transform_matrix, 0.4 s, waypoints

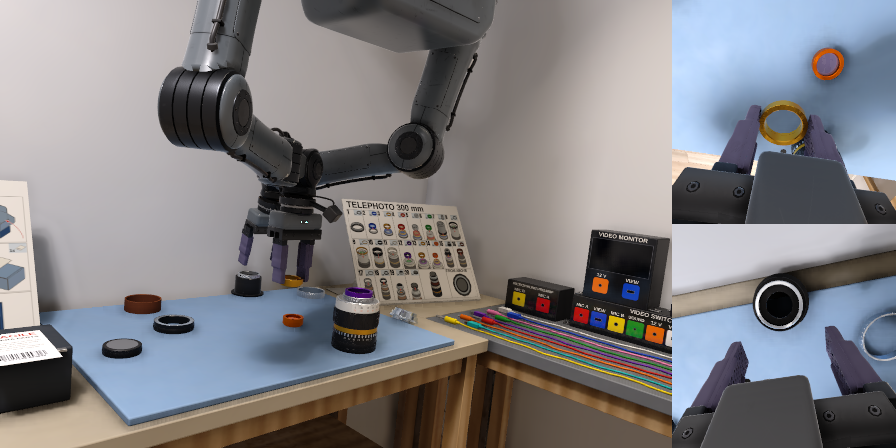R 449 -90 110, 24 -1 -97, -2 -100 0, 82. L 178 25 130, 0 0 -100, -1 -100 0, 47. Base. Camera -604 655 334, 73 -68 -10, -68 -73 9
right matrix: 0.970 -0.018 0.242 0.449 -0.016 -1.000 -0.008 -0.090 0.242 0.004 -0.970 0.110; gripper: 0.082
left matrix: 1.000 -0.012 0.002 0.178 -0.012 -1.000 0.004 0.025 0.002 -0.004 -1.000 0.130; gripper: 0.047
base: 0.000 0.000 0.000

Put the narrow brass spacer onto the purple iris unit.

right matrix: 0.968 -0.017 0.251 0.491 -0.017 -1.000 -0.003 -0.094 0.251 -0.001 -0.968 0.094
left matrix: 1.000 -0.004 0.000 0.103 -0.004 -1.000 0.003 -0.028 0.000 -0.003 -1.000 0.150; gripper: 0.034
